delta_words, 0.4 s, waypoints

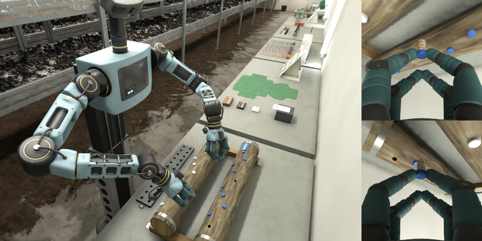R 49 698 549, 64 77 7, -28 15 95, 10, tips 18 -14 131, 19 12 131, -19 6 130, -19 -6 130. L 188 697 768, 17 90 -40, 88 4 48, 10, tips 19 13 131, 19 -13 131, -19 -5 131, -19 7 130. Base. Camera 898, 2 55 83, 100 -3 0

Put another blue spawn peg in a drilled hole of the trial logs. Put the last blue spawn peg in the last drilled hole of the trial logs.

R right 68 down 28 near 47 tipnear 2 tipright 4 close 10t500509497i500485494m500489494r500511494 L right 77 down 28 near 72 tipaway 1 ccw 4 tipleft 1 close 10t500491496i499515493m500512493r500488494 B500500500
